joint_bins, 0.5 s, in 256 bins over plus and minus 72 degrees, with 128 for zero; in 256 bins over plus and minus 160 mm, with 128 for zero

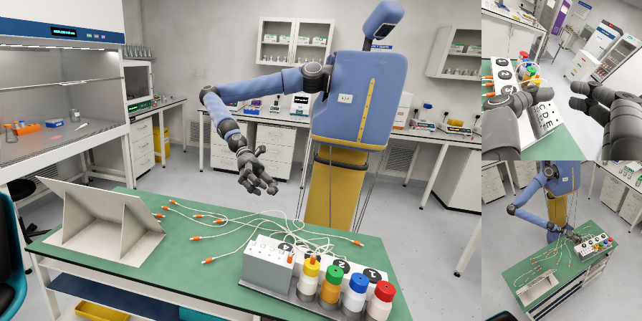R joints 53 68 -70 114 -11 -2 136, 836 -235 306, 66 68 -31, 74 -52 42, 24, tips 0 -24 159, 15 23 160, -15 23 160. Torso joints 918. Base. Camera 1560 -61 718, -86 -32 -38, -37 92 6

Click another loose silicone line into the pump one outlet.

144 142 127 124 88 140 110 40 128 128 128 128 128 128 128 128 128 129 128 128 128
